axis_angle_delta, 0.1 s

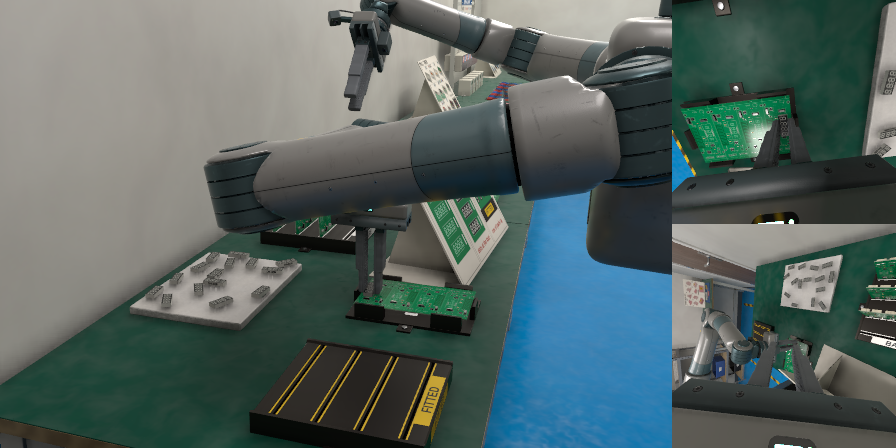R 622 -245 337, -11 70 -70, 11 -70 -71, 30. L 492 -57 42, 3 -9 -100, 98 18 1, 15. Base. Camera 26 980 516, 44 -85 -30, -89 -46 1

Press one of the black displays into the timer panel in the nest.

right position: 0.0 0.0 0.0; rotation: -0.96 0.18 0.22 0.1
left position: -0.1 0.1 -0.4; rotation: 0.93 0.37 0.00 2.7; gripper: 0.0
base: 0.0 0.0 0.0
